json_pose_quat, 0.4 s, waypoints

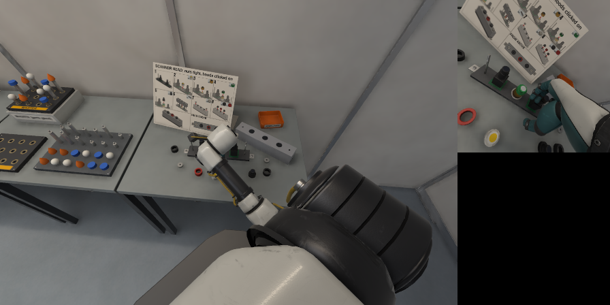R 419 -351 921, 0 0 -100, 68 -73 0, 43, tips 15 18 124, 23 76 125, 6 76 125, -10 40 66, -21 39 59. Base. Head -41 53. Camera 47 -52 1539, 45 -40 -80, -66 -75 0
{"arm": {"position": [0.419, -0.351, 0.921], "rotation": [0.000, -0.930, -0.367, 0.002], "gripper": 0.043, "thumb": [0.015, 0.018, 0.124], "index": [0.023, 0.076, 0.125], "middle": [0.006, 0.076, 0.125], "ring": [-0.010, 0.040, 0.066], "little": [-0.021, 0.039, 0.059]}, "base": [0.000, 0.000, 0.000], "head": [-0.719, 0.921]}

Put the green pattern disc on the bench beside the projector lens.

{"arm": {"position": [0.480, -0.369, 0.897], "rotation": [0.000, -0.930, -0.367, 0.001], "ring": [-0.010, 0.040, 0.065]}}
